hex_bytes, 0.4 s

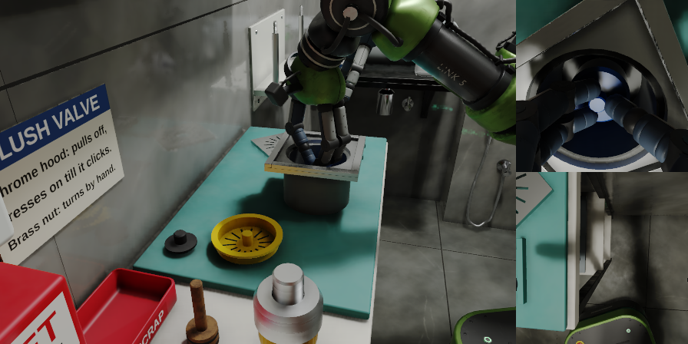R 173 254 838, -34 94 -2, 18 9 98, 126, tips 0 -75 146, 12 74 147, -12 74 147. L 74 273 546, 3 100 -4, -61 5 79, 3, tips 0 11 145, 12 -10 147, -12 -10 146. Camera 1199, -2 47 88, 100 3 0

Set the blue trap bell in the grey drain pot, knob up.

8008008008008008000008008008008008008008008008007FC7FB81D800800800F8580083780F8007CF8118007BD812
